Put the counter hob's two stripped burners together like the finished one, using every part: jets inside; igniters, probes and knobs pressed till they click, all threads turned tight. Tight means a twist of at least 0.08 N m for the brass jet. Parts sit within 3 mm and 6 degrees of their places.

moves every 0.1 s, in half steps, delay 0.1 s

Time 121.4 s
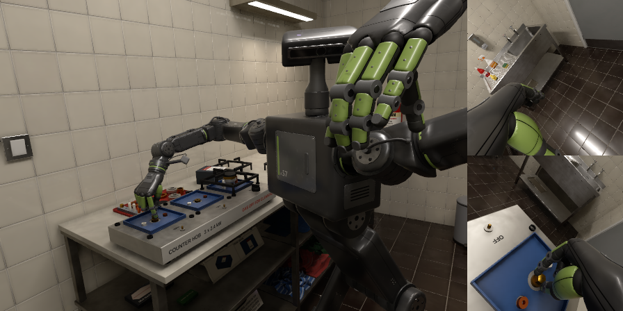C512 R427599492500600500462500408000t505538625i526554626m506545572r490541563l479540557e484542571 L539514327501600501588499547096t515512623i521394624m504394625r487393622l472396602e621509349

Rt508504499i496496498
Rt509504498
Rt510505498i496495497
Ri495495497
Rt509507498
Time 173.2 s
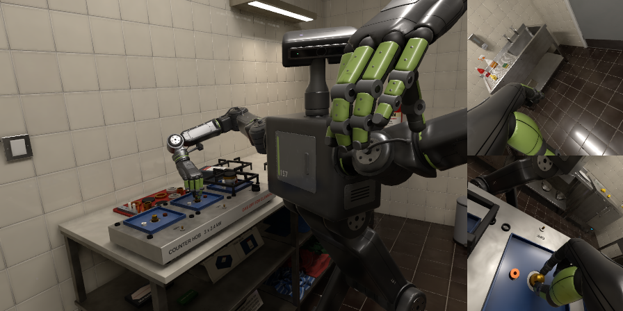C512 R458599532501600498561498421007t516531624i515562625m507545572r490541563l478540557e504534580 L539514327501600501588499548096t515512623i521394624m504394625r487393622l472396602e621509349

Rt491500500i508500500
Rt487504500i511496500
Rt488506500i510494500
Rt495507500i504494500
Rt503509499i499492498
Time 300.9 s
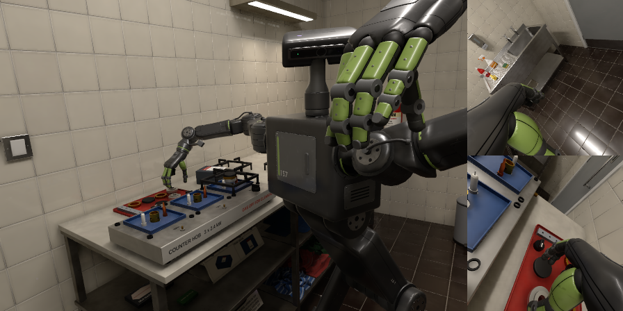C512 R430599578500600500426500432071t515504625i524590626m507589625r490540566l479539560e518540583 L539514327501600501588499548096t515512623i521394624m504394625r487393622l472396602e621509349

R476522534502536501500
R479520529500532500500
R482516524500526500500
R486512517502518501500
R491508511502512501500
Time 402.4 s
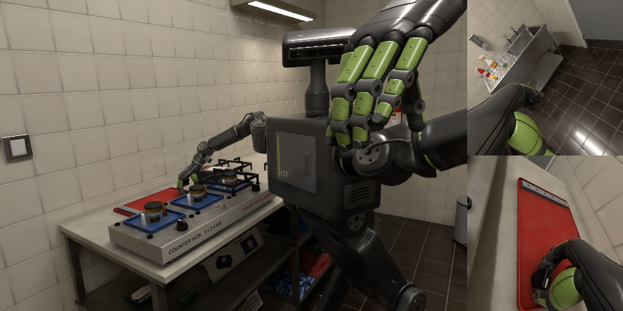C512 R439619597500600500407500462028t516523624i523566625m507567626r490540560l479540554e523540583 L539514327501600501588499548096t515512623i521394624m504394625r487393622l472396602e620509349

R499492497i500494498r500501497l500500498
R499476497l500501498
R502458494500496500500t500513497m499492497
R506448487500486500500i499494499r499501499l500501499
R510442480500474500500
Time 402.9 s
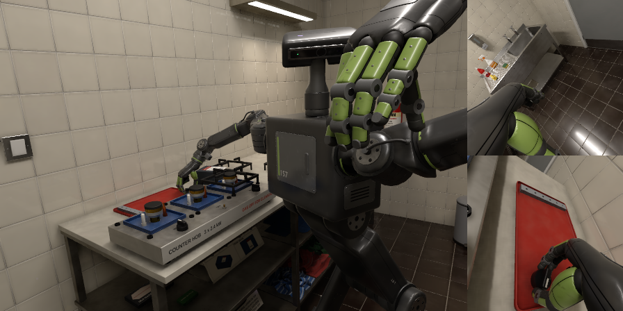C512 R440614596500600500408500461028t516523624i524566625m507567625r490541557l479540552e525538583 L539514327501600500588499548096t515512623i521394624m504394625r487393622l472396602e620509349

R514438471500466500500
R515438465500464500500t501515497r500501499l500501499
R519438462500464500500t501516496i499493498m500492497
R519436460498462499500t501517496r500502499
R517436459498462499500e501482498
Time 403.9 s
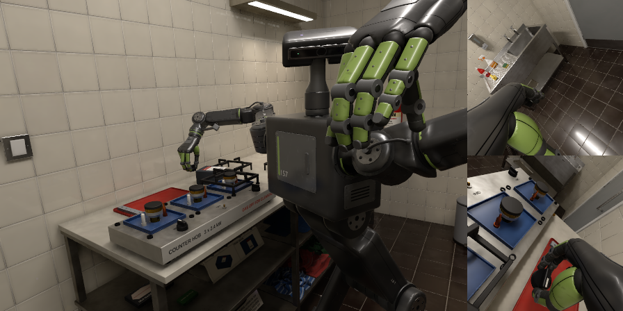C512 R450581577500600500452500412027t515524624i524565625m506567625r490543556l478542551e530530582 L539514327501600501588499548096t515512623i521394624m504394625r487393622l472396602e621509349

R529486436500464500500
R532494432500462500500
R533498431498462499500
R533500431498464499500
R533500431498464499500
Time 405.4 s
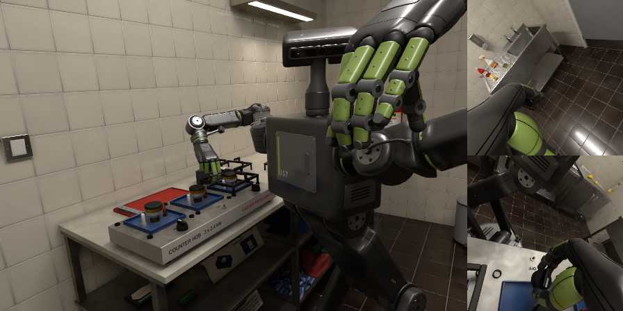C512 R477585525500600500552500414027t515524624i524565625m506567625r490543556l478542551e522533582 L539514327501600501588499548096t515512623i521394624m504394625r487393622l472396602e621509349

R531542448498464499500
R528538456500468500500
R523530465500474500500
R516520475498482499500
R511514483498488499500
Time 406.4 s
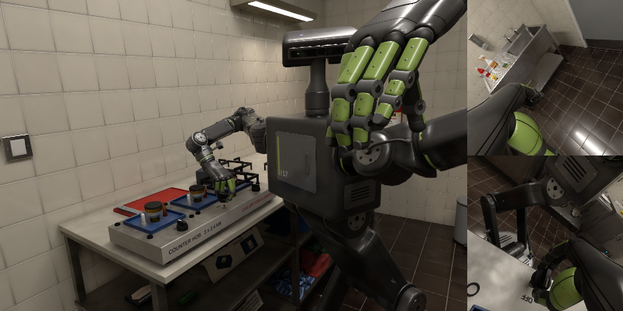C512 R486596512500600500577500436027t515524624i524565625m506567625r490543556l478542551e510534581 L539514327501600501588499548096t515512623i521394624m504394625r487393622l472396602e621509349

R497504501
R497508501
R497508501500502500500
R498508499
R498506499
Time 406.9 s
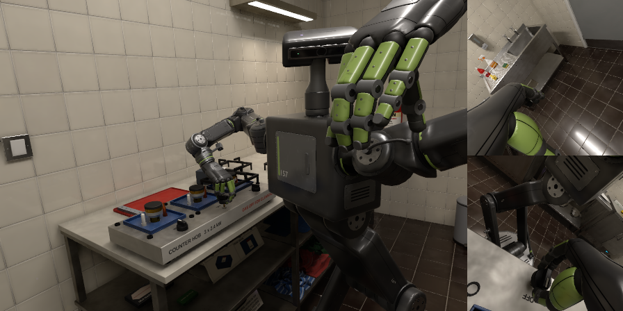C512 R486598512500600500576500435027t515524624i524565625m506567625r490543556l478542551e509534581 L539514327501600501588499548096t515512623i521394624m504394625r487393622l472396602e620509349

R498506499
R499508502
R500508500
R500508500
R498510499
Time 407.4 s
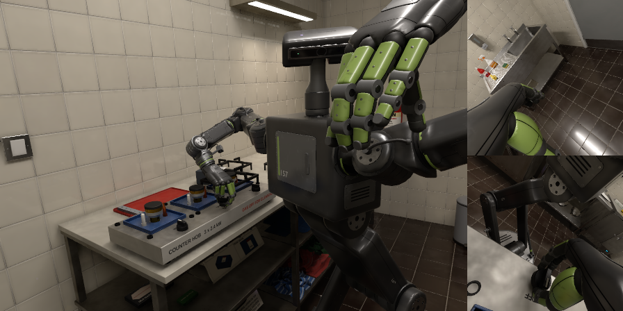C512 R486600512500600500576500435027t515523624i524565625m506566625r490543556l478542551e509534581 L539514327501600501588499548096t515512623i521394624m504394625r487393622l472396602e620509349

R498510499t502515497i499494499m500493498
R498508499t502512497i499496499m500495498
Ri499495499
R498498499t501513497m500494498
Rt501515496i499494498m500493498
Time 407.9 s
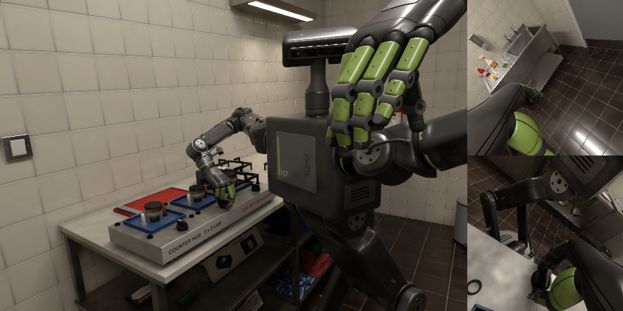C512 R486601512500600500576500435028t516523624i524566625m506567625r490543556l478542551e508534581 L539514327501600501588499548096t515512623i521394624m504394625r487393622l472396602e620509349

hold
R500500500t501514497
Rt500514497
hold
Rt500513497i499494499m500494498
R498500499t501521494i498490498m500490497
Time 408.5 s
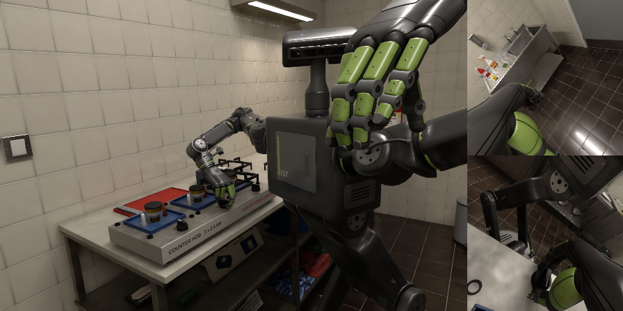C512 R486601512500600500576500435027t516524624i524566625m506567625r490543556l478542551e508534581 L539514327501600501588499548096t515512623i521394624m504394625r487393622l472396602e621509349

R498502499t502527492i498488497m499487496
Rt502527491i498487496m499487495
R498502499t502530490i498486496m499486495
Rt503533488i498484495m500484494
R498502499t503537486i498482494m500482493
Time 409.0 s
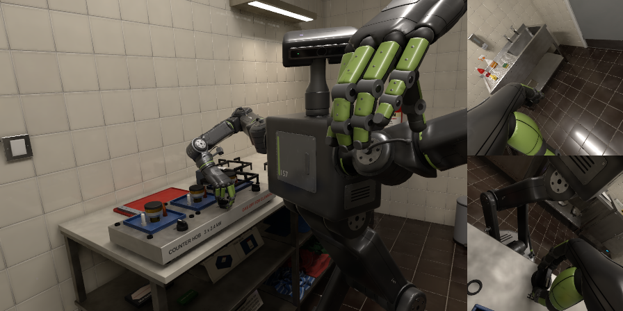C512 R486601512500600500576500435026t516524624i523565625m506566625r490543556l478542551e508534581 L539514327501600501588499548096t515512623i521394624m504394625r487393622l472396602e620509349

Rt503538484i498482493m499481492
hold
Rm499482492
R498506499
R498512499
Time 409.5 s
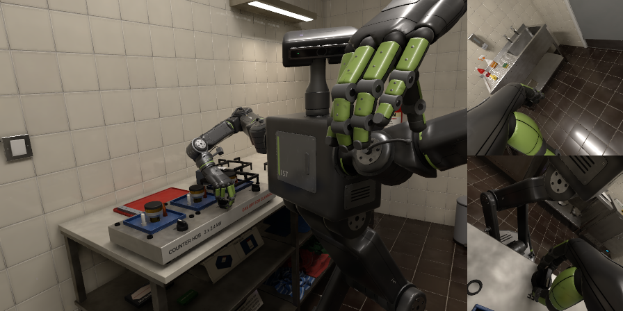C512 R486601512500600500576500435025t516525624i524564625m506565625r490543556l478542551e508534581 L539514327501600501588499548096t515512623i521394624m504394625r487393622l472396602e620509349

R498516499
R498518499
R497518501
R497520501
hold
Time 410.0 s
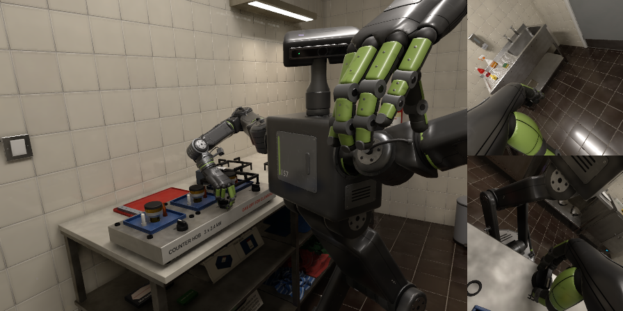C512 R486602512500600500576500435025t516524624i524563624m506564624r490543556l478542551e508534581 L540514327501600501588499547096t515512623i521394624m504394625r487393622l472396602e620509349

R497520501
hold
hold
R496520500
R496522500
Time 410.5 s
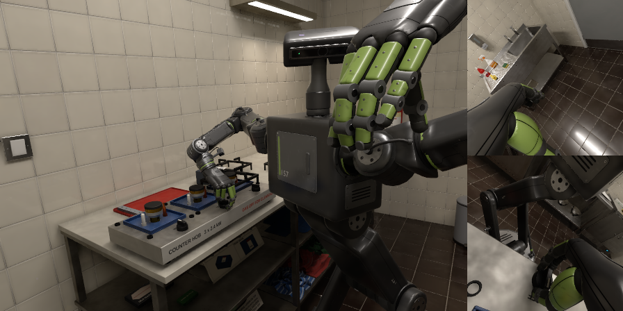C512 R486602512500600500576500435024t516524624i524562624m506564624r490543556l478542551e508534581 L540514327501600501588499547096t515512623i521394624m504394625r487393622l472396602e620509349

R496524500
R496524500
hold
hold
hold
R494526501
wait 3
R494512501
R494498501
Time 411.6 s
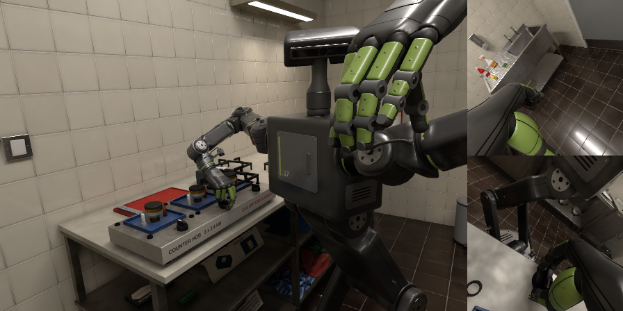C512 R486603512500600500576500435024t517523624i524562624m506564623r490543556l478542551e508534581 L540514327501600501588499548096t515512623i521394624m504394625r487393622l472396602e620509349

R496490500
R497484501
R498484499t503538485i497483494m499481492
hold
Rt503535486i497484494m499483492
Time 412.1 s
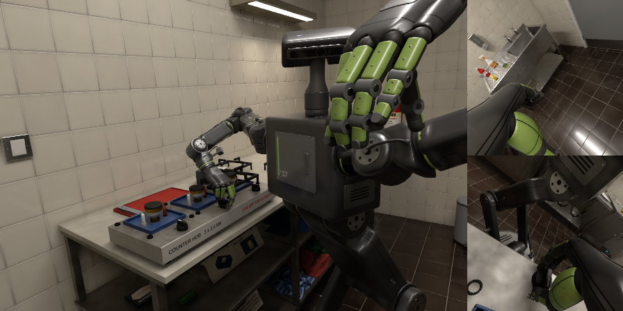C512 R486600512500600500576499435025t516525624i524564625m506565625r490543556l478542551e509534581 L539514327501600501588499548096t515512623i521394624m504394625r487393622l472396602e620509349

Rt501527491i497488496m499487494
hold
hold
R497502501
hold
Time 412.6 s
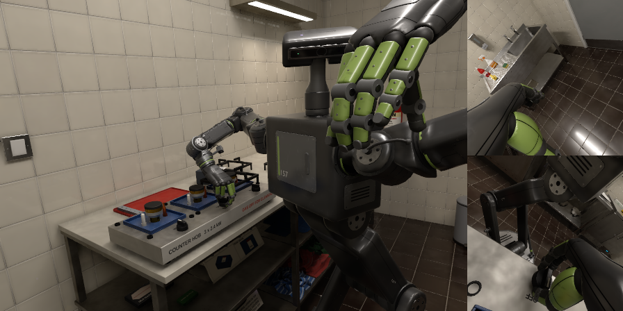C512 R486600512500600500576500435025t516524624i523564625m505565625r490543556l478542551e509534581 L539514327501600501588499548096t515512623i521394624m504394625r487393622l472396602e620509349

hold
hold
R496504500
R497508498
R498512499t501529491i499487496m500486495
R498514499t501533488i498485495m500484494
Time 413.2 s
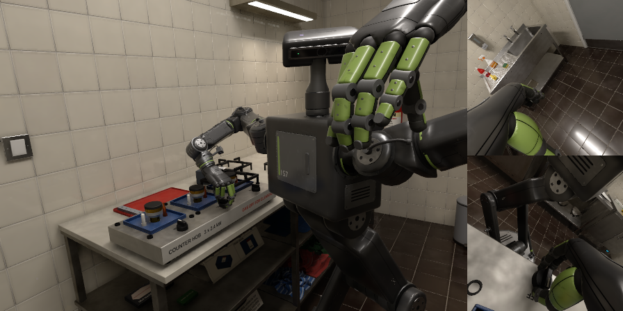C512 R486601512500600500576500435025t516524624i523564625m505565625r490543556l478542551e508534581 L539514327501600501588499548096t515512623i521394624m504394625r487393622l472396602e620509349

R496514500t502536486i498483494m500483493
R496518500t502538484m500482492
R496520500t503538484i497483494
R496522500i497483494
hold
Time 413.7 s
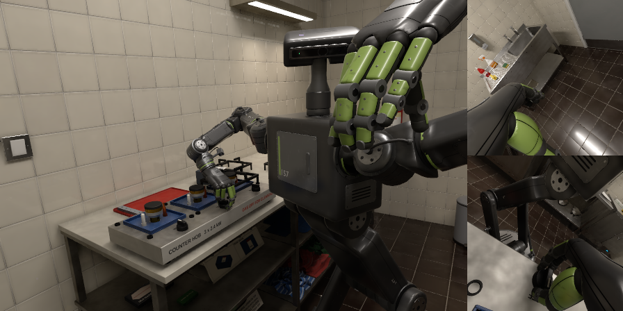C512 R486602512500600500576500435024t517524624i523563624m505564624r490543556l478542551e508534581 L540514327500600501588499547096t515512623i521394624m504394625r487393622l472396602e620509349

hold
hold
R496508500
R496498500
R496492500
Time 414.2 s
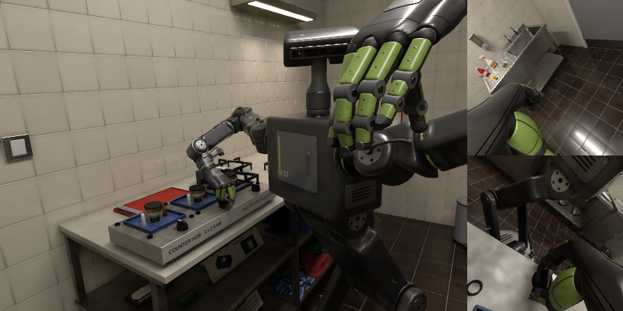C512 R486602512500600500576500435025t517524624i524563625m505565624r490543556l478542551e508534581 L539514327501600501588499548096t515512623i521394624m504394625r487393622l472396602e620509349

R496488500
hold
R498488499
hold
Rt503537485i497481493m500480491
R497490498t502529490i498486495m500485493
R497494498t500510498i499495499m500495498
R498496499t500499500i500501500m500501500
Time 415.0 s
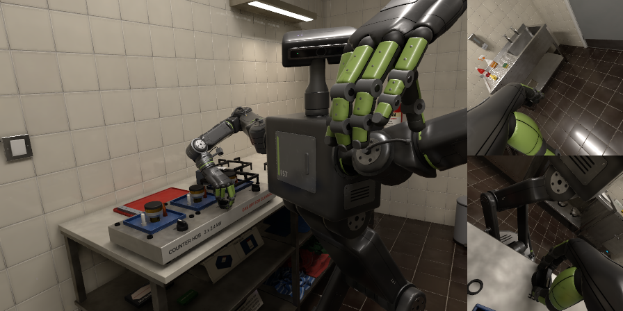C512 R486602512501600499576499435025t517525624i524564625m506566625r490543556l478542551e508534581 L539514327501600501588499548096t515512623i521394624m504394625r487393622l472396602e620509349

Rt500497500i500503500m500503500
Rt500496499i500505500m500505500
Rt499490500i500512500m500512500r500498503l500498504
R498494499t499493500i499513500m500510500r500499503l500499503
R498484499t499497500i500507500m501505500r500498506l501498506
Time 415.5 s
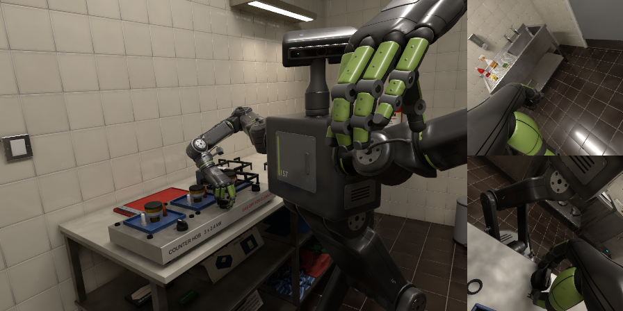C512 R486601512500600500576500435038t517519624i524571625m506572625r490543556l478541551e508534581 L539514327501600501588499548096t515512623i521394624m504394625r487393622l472396602e620509349

R500472500t499501500i500501500r500499503l501499503
R500462500i500498500l500500503
R500456500r500500502l500500502
R498464499
R497474501r500500502l501500502
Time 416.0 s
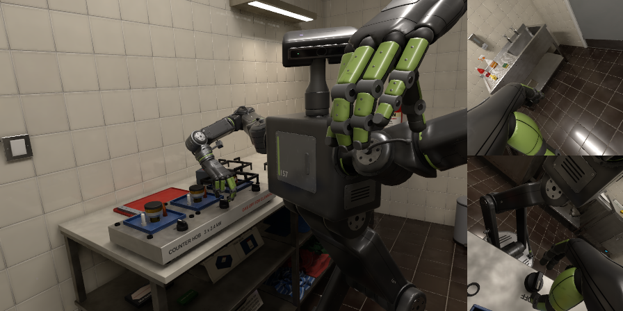C512 R486592512500600500576500435046t515516624i524577625m506578625r490541562l478540558e511533581 L539514327501600501588499547096t515512623i521394624m504394625r487393622l472396602e620509349

R497486501r500500502
Rr500500502
Rl500499501
Rr500499501
hold
Rt499497501i499504501m499495498
Rt500489502i497514502m499480487
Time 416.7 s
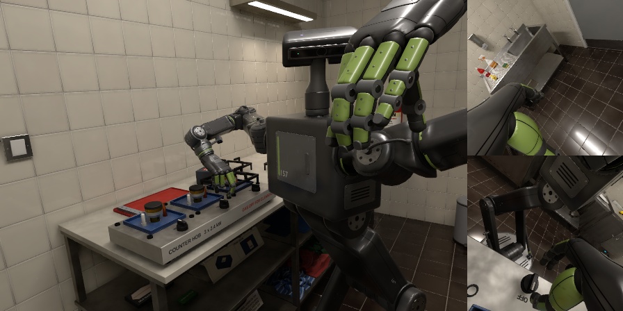C512 R485590512500600500576500435047t515515624i523578626m506576625r490540566l478539560e511533581 L539514327501600501588499548096t515512623i521394624m504394625r487393622l472396602e620509349

Rt500479500i495522500m499472471
Rt500477498i494522497m500473458
Rt500483497i494514496m501487465
Rm501496480
Rm500500492
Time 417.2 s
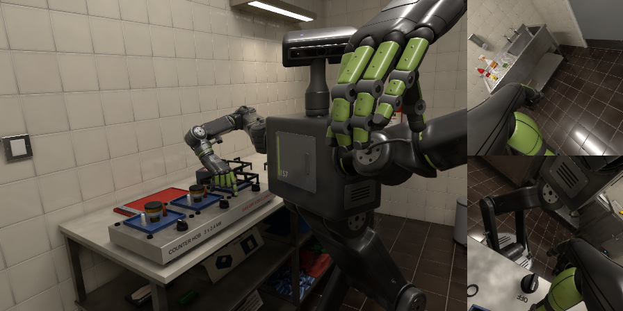C512 R485590512500600500576500435071t515489623i515605624m506544577r490540566l478539560e511533581 L539514327501600501588499548096t515512623i521394624m504394625r487393622l472396602e621509349

Ri500501500
hold
hold
hold
R491490503500506500500t500510502i500494502
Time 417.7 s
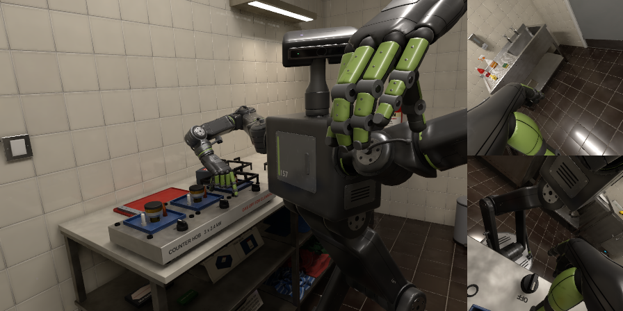C512 R485590512500600500576500435072t515488623i515606624m506544574r490540566l478539560e511533581 L539514327501600501588499548096t515512623i521394624m504394625r487393622l472396602e621509349

R479482510499514497500i500488502
R466474516498522496500t500508501i500492501
R455472521496528495500t500504500i500495500
R448472526495532497500t500503500i500497500
R441474529495534497500i500495501
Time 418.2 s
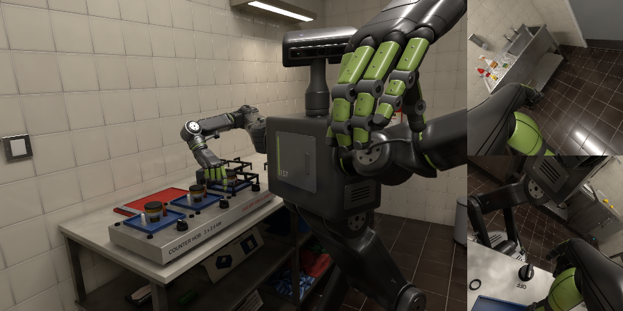C512 R476584517503600497561496421055t515499625i515595625m506544574r490540566l478539560e514533582 L539514327501600501588499548096t515512623i521394624m504394625r487393622l472396602e620509349

R437480531495536497500t500516501i500483501m500500498r500501498l501501498
R435490534495536497500t500506501i500494501m500500499r500501500l501500499e502504501
R435496534495536497500t501518499i501483499m500500497r500500498l500501498e497508501
R433496533494536498500t500492499i500510499m500500501r500500502l500500501
R433496533494536498500
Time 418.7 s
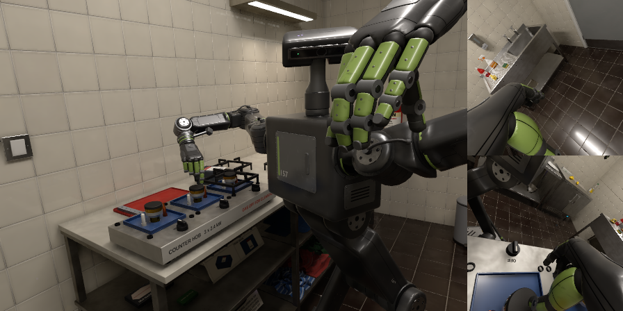C512 R459581526503599490531489406033t516513625i516579626m506544572r490540564l479539558e513534582 L539514327501600501588499547096t515512623i521394624m504394625r487393622l472396602e620509349

R433498533494536498500r500500502
R436498533494536498500
R436496533494536501500
R435496534494536501500
R436496533494534501500
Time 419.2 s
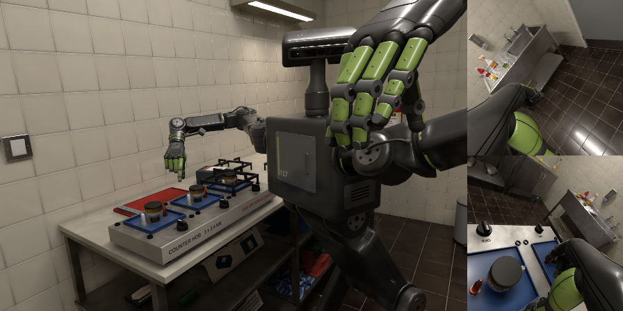C512 R442580535500599483498483401053t515501625i515593626m506544574r490540566l479539560e510534581 L539514327501600501588499548096t515512623i521394624m504394625r487393622l472396602e620509349

R435498532494536501500
R435498532493536503500
R436496533493536503500
R437496531493536503500
R437496531493536503500
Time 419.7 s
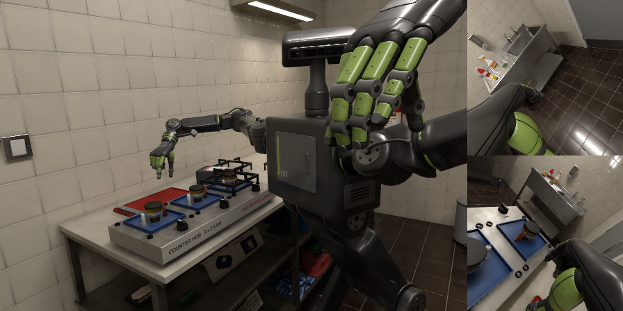C512 R426580543493597478469477408053t515501625i515593626m506544574r490540566l479539560e507535581 L539514327501600501588499548096t515512623i521394624m504394625r487393622l472396602e621509349

R436496533495536504500
R436496533495536504500
R436496533495536504500
R437496531495536504500
R437496531496536507500
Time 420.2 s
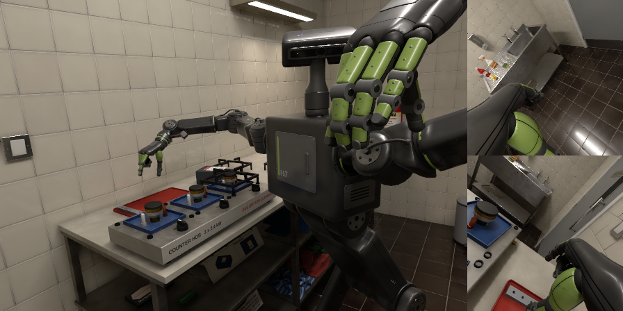C512 R407579552482596477439471426053t515501625i515593626m506544574r490540566l479539560e501537579 L539514327501600501588499548096t515512623i521394624m504394625r487393622l472396602e621509349

R437496531496536507500
R438496529497536505500
R437496531497538505500
R436496530497538508500
R436496530497536508500
